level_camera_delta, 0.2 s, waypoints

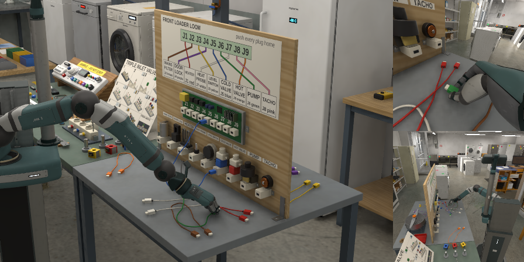R 56 980 1933, 39 83 40, 72 -1 -69, 6, tips 17 31 125, 16 60 125, 6 45 63. Base. Camera 995, 0 33 94, 100 1 0

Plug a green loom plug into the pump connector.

R500501500514513485494t500507498i501494498m500500502 B500500500
